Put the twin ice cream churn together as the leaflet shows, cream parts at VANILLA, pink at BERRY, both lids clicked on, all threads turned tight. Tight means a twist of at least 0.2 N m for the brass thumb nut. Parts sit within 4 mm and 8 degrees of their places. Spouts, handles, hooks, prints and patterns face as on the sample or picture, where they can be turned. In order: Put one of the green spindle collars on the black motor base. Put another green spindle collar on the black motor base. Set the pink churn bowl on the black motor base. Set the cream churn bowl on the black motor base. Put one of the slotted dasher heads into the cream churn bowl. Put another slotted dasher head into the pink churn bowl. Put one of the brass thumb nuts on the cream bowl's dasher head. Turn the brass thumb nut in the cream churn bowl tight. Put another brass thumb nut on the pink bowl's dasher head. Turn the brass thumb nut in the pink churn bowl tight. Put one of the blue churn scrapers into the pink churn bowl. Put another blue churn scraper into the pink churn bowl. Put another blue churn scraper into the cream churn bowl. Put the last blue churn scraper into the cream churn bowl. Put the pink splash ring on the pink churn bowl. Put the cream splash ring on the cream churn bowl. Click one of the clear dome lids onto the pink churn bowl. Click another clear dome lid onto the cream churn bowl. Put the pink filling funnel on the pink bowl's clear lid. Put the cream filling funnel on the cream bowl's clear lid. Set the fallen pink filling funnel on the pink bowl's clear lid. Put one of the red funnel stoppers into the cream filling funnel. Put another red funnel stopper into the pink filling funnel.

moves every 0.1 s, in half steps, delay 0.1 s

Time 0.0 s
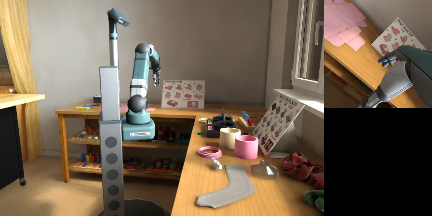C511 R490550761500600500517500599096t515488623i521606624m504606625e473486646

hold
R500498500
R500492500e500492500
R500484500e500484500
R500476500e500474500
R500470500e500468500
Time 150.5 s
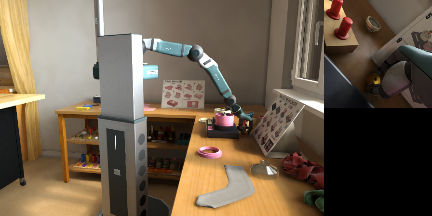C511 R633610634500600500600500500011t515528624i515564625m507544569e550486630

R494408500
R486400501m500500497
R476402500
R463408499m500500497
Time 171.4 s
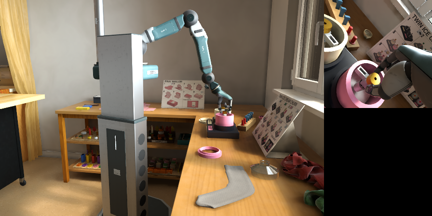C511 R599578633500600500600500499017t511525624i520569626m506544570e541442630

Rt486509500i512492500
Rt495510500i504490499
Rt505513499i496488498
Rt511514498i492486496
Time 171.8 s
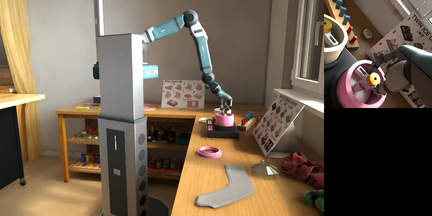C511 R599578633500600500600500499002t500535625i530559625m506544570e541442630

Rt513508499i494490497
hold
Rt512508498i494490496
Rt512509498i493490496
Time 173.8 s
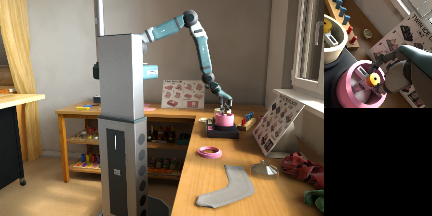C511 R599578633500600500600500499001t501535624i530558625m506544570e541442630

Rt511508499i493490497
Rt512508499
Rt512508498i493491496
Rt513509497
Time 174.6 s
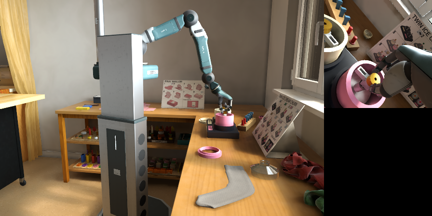C511 R599578634500600500600500499010t511529624i518564626m506544570e542442630

Rt509515495
Rt503497500i498503500
Rt501494500i499505500
R500500500t498495500i501505500
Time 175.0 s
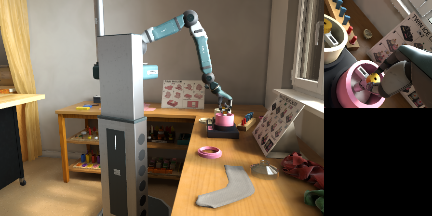C511 R599578633500600500600500499013t517527624i515567626m506544570e542442630

Rt492497500i507502500
Rt486502500i513497500
Rt483507500i515493500
Rt488509500i511492500
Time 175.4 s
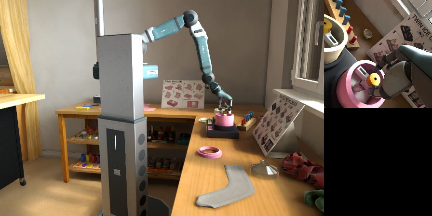C511 R599578633500600500600500499014t504526625i527567626m506544570e542442630

Rt498511500i503491499
Rt507513499i495487497
Rt512514498i492486496
Rt512508499i493490497
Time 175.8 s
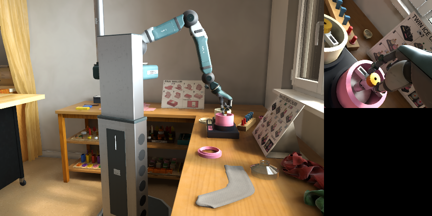C511 R599578633500600500600500499001t501535625i530558625m506544570e542442630

Rt512508499
Rt512508498i494491496
Rt513509497i494490495
Rt513510496i493490495
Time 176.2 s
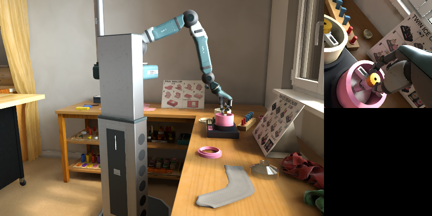C511 R599578634500600500600500499005t505532625i526560626m506544570e542442630

Rt513512496i493489495
Rt512513496i493489496
Ri495488496
Rt508515495
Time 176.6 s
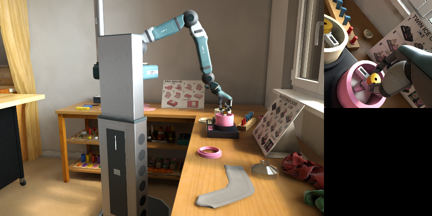C511 R599579634500600500600500499010t515529625i518564626m506544570e542442630

Rt502499499i497502500
Rt501495499i498505500
R498500496t499494500i498505500
Rt494496500i503503500
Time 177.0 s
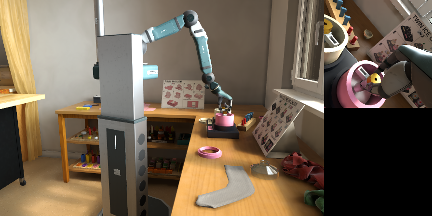C511 R599578633500600500600500499015t517526624i515568626m506544570e542442630

Rt488500500i511499500
R501500501t483506500i515495500
Rt485508500i514493500
Rt493510500i506491499
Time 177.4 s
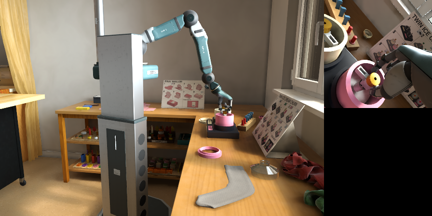C511 R599579633500600500600500499011t501528625i530565626m506544570e542442630

Rt504512499i498489498
Rt511514498i493486496
Rt513509499i493489497
Ri494491497
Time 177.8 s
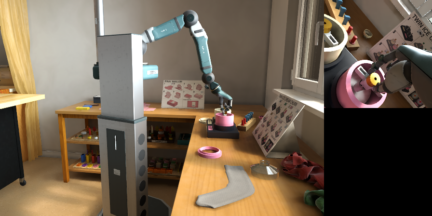C511 R599579633500600500600500499001t501535624i529558625m506544570e542442630

Rt513508499i494491497
Rt513509498i493491496
Rt514510497
Rt515511496i493490495
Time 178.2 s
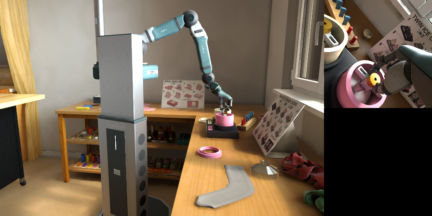C511 R599579634500600500600500500005t503532624i525561626m506544570e542442630

Rt515512496i493489495
Rt515513496
Rt513514496i496488496
Rt507499500i497502500
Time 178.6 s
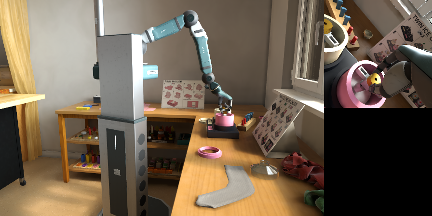C511 R599579634500600500600500500009t511529624i517563625m506544570e542442630

Rt506496500i498505500
Rt505495500i498506500
Rt499496500i501504500
Rt491499500i507501500
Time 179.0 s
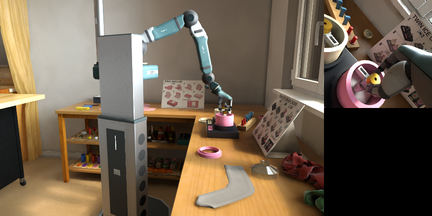C511 R599579634500600500600500499017t517525624i515569625m506544570e542442630

Rt485504500i514497500
Rt484508500i516493500
Rt490509500i510492500
Rt500511500i501490499
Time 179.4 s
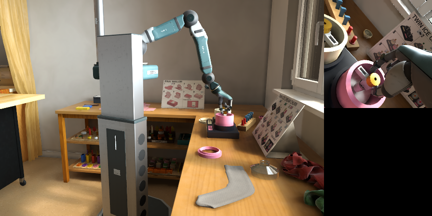C511 R599579633500600500600500499009t499530625i532563626m506544570e542442630

Rt508513499i493487497
Rt511514498i492486496
Rt512508499i495491497
Ri495492497
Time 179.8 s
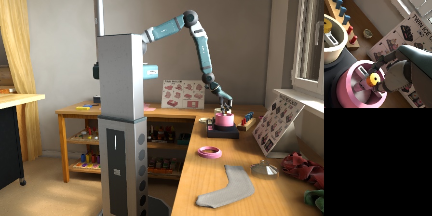C511 R599579633500600500600500499000t502536624i528558625m506544570e542442630

Rt513507498i494492496
Rt513508497i493492496
Rt515509497i493491496
Rt516510497i494491496
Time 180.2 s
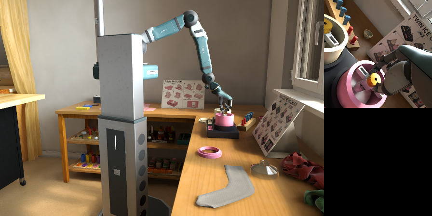C511 R599579634500600500600500500004t502533623i524560625m506544570e542443630

Ri494491496
Rt517512496
hold
R498498493t513509498i498492498
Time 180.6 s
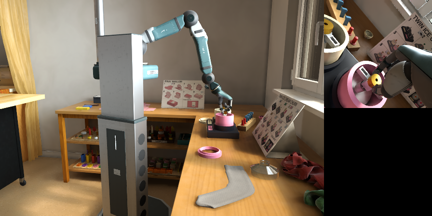C511 R599579634500600500600500500008t504530623i518562625m506544570e542443630

Rt512501500i497501500
Rt512494501i496507500
Ri497507500
Ri499504500
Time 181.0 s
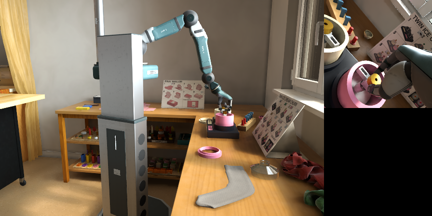C511 R599579634500600500600500500015t516526624i515568625m506544570e542442630

Rt500498500i500502500
Ri501501500
Rt500501500i500499500
Rt499500500i500500501m500500502
Ri500501500
Ri500500499m500500502
Rt499504500i500492499m500500503
Ri500495500
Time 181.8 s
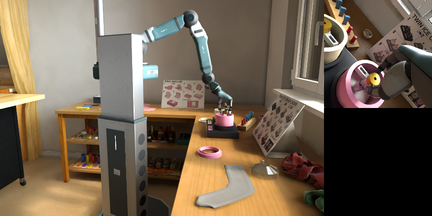C511 R599579633500600500600500499017t515524624i515570625m506544572e542442630

hold
Rt500503500i500501500
Rt501511497i502487496m500500499
Rt503528490i505470488m500500497
Rt506542478i509458476
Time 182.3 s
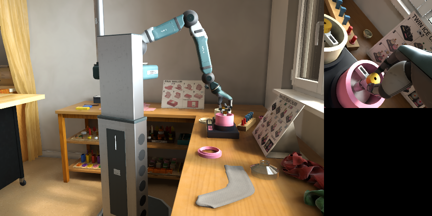C511 R599579633500600500600500499009t515529624i516564625m507544573e542442630

Rt505542478i508458476m500500497
R500500500503504500500t505543477i508459475m500500497
R498500496510514498500m500500497
R500500492515522498500m500500497
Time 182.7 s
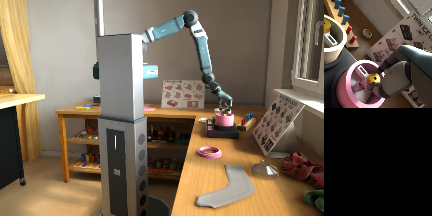C511 R599579633500600503600500495008t515531624i516563625m507544569e542443629

R500502492518526498500i509458475m500500497
R500502492518526498500
R498502490520526496500m500500497
R498502490518526495500
